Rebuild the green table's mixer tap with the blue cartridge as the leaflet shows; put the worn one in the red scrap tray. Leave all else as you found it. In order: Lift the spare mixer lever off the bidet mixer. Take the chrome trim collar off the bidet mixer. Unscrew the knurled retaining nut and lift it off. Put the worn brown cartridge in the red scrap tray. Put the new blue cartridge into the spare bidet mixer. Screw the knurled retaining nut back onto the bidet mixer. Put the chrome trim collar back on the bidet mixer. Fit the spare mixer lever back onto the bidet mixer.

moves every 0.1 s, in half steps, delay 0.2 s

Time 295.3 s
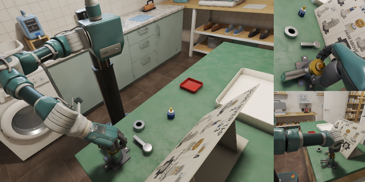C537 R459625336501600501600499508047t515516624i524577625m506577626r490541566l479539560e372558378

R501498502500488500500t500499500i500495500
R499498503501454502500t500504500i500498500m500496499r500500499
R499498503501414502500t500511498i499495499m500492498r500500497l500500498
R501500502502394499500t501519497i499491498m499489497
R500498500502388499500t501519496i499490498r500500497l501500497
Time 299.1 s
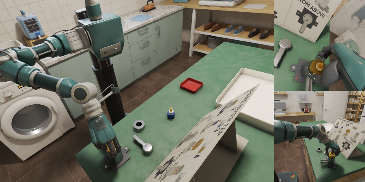C537 R460624335500600499547499412042t515518624i524574626m506575626r490543556l478542551e370552380

R499500504500550500500t500498500i499501500m500501500e529512486
R501500504500590500500t500497500i499502500m500502500
R503498503500610500500t500493500i499508499m500507499r500499502l501498502
R503496503498614501500t500495500i499508499m500506499r500498506l500499503
R501498504499614503500i500505500r500499505l501498505e605498480
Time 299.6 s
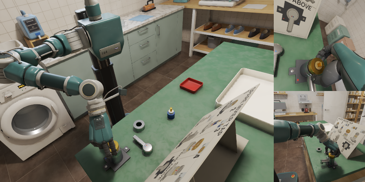C537 R459625335500600500501500400048t515515624i524578626m506578626r490543556l478542551e382553375

R501498502499614503500r500499503l500499503
R501496502498614501500i500498500r500500502
R501498502498614501500r500500502l500500502e592510497
R501500502499614503500r500500502e590498504
R501496502499614503500r500500502e578500508
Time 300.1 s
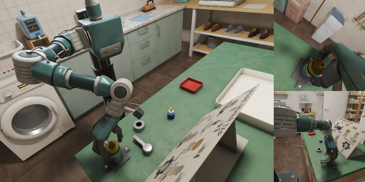C537 R459625336500600500408501461057t515510624i524583625m506583625r490541562l478540556e407555372

R501496504498612501500r500500502l500500502
R501498502498612501500r500500502e548532505
R499500503500612500500
R499498503498612501500r500499501l501500501
R499498504498612501500
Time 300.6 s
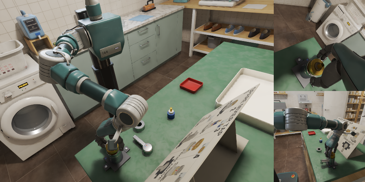C537 R459625335500600500416500554057t515510624i523582625m506583625r490541565l478540559e422560374

R499500504498612501500l501499501
R499500504498612501500
R497500503497612499500
R497498505497612499500e389490496
R499498504499614498500
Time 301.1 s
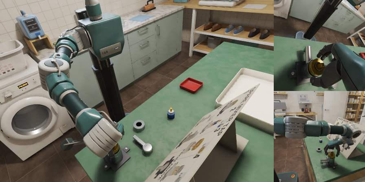C537 R459625335499600500507500600057t515510624i523582625m506583625r490540566l479539560e408564372

R502498506497614499500
R502498506497612499500
R502498506497608499500
R501498504497602499500
R502498506497568497500
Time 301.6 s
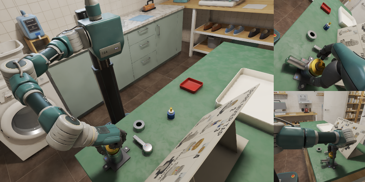C537 R459625335499600501590500543057t515510624i523582625m506583625r490540566l479539560e378560376

R502498506497526497500
hold
hold
hold
hold
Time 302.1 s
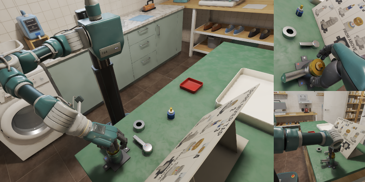C537 R459625335500600501600500503057t515510624i523582625m506583625r490540566l479539560e371557379

R501496504500496500500t500505500i500495500m500495500
R501498504500494500500
R501500504500494500500t500505500i500495500m500495500
R501498502498496501500t500504500i500495500m500495500
R501498502498498501500t500504500i500495500m500495500
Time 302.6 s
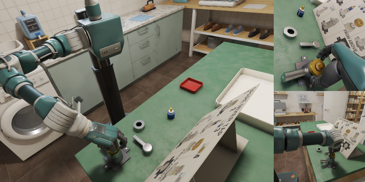C537 R459625336501600501600499506049t515514624i523578625m506579626r490540566l479539560e371558378

R501498504500496500500t500504500m500495500
Rt500501500i501500500m500499500
R499498504500490500500t500507499i500497500m500497499r500500499l500500499
R499498503500452500500t501515498i499494499m500494498r500500497l500500497
R501500502500414500500t501519496i499491498m500491497l501500497
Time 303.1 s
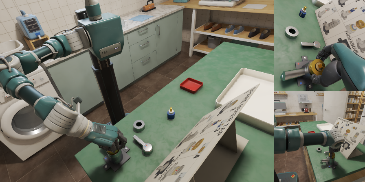C537 R459624335500600500600500510044t515516624i524575625m506576626r490540566l479539560e372558378

R501500502500394500500t501516497m500490497r500500497
R501498502500388500500t500518496i499489498m500489497r500500497l501501497
R501498502501386502500
R501496502501386502500m500489497r500500497
R501496502501386502500t499518496r500500497l500500498
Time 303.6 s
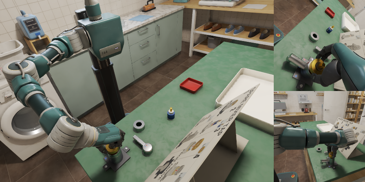C537 R459625335501600500557500582040t517519624i524574625m506575625r490540562l479539556e397564372

R501496504501388502500
R501496504501388502500r500501497l500500498e590490512
R501496504501386502500
R501496504501386502500
R501496504500386500500i499491498r499501499l500501499
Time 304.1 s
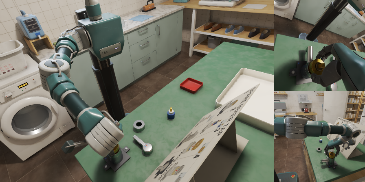C537 R459625335501600500456500590040t516519624i524574625m506575625r490540558l479540553e421562373

R501496504500386500500e488458502
R499496504498386501500
R499496504498386501500t498519496r500502499l500501499
R499496504500386500500
R499496504500386500500
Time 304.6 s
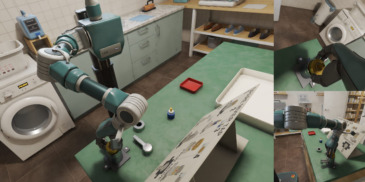C537 R459625335501600500400501505040t517518624i525573625m506574625r490541557l478541552e415552374

R500496506500386500500e430466504
R498498507500386500500
R498498507500386500500e399506506
R498498507499386498500
R498498507501386497500e388526518
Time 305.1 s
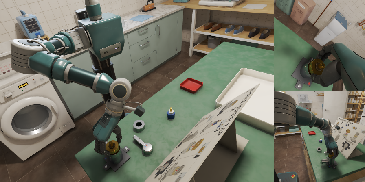C537 R460624335499600500457500410041t517518624i525574625m506574625r490543556l478542551e394546375

R498498507501390497500
R498498507499396498500
R498498507497426497500
R499498504499468496500
hold
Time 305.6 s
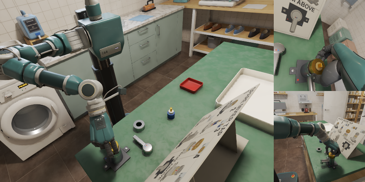C537 R459624335500600499546500411040t516519624i525574625m506575625r490543556l478542551e371551379

hold
R499498504500504500500t498516497i498491499m500490498
R497498505500508500500t499507499i499496500m500495499
Rt500499500i500501500m500500499
R497498503500512500500m500501500e501512497
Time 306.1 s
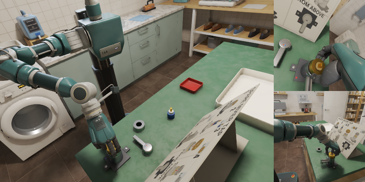C537 R460624335500600500547500412041t515519624i525574625m506575626r490543556l478542551e371551380

R499500503500552500500t501498500i500501500m500501500e525522486
R499500503500592500500t500498500i500501500m500502500
R503498503498610501500t500496500i500503500m500503500
R503496503498614501500t499494500i499506500m500505500r500500503l500499504e601494475
R503498503498614501500i499505500r500499504l500499503
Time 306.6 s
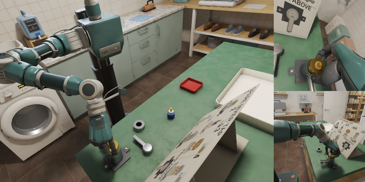C537 R459624335500600501501501400046t516516624i525577625m506578626r490543556l478542551e382554375

R501496502499614503500r500498507l501498506e603498487
R501496502499614503500l500499503
R501498502497614503500r500500504l500500503e590512498
R501500502499614503500r500500502l500500502e583506504
R501498502498614501500r500500502e578506506
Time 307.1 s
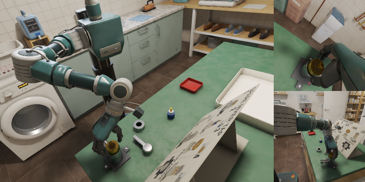C537 R459624336500600500413500451056t515511624i524583625m506582626r490541563l478540557e407554372

R501496502498614501500e566512508
R501496502498612501500l501500501
R501496502498612501500r500499501
R499500503500612500500
R499500504500612500500
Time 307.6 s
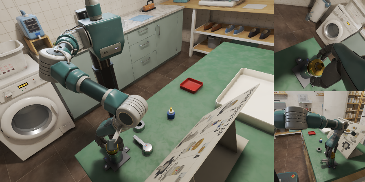C537 R460624335500600500416500554056t515511624i524583625m506582626r490541565l479539559e422559374

R497500505498612501500
R497500505498612501500
R497498505498612501500e413498491
R499498504498612501500
R499498504497614499500
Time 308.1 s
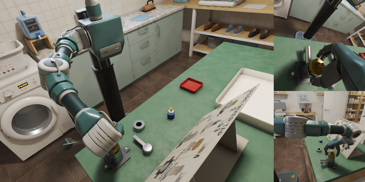C537 R459624335499600500507500600056t515511624i524583625m506582626r490540566l479540559e409564372

R499500504497614499500
R502498506497612499500
R502498506497608499500
R502498506497602499500
R502498506497568497500
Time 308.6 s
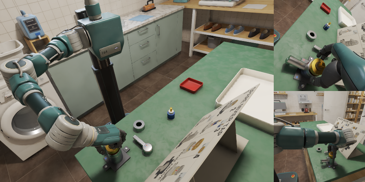C537 R459624335499600501591501542056t515511624i524583625m506582626r490540566l479540559e377560376

R504498505497526497500
hold
R501498504
Rt500502500i500498500m500498500
R499498504498496501500t500505500i500495500m500495500
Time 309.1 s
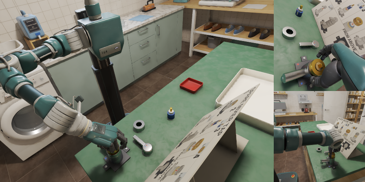C537 R459624335501600501600499503056t515511624i524583625m506582626r490540566l479540559e371557379

R499498504498492501500t500505500m500495500
Rt500505500i500495500m500494500
R501498502500496500500t500504500i500495500m500494500
R501500502500496500500t500504500i500495500m500494500
Rt500499500i500495500m500500499
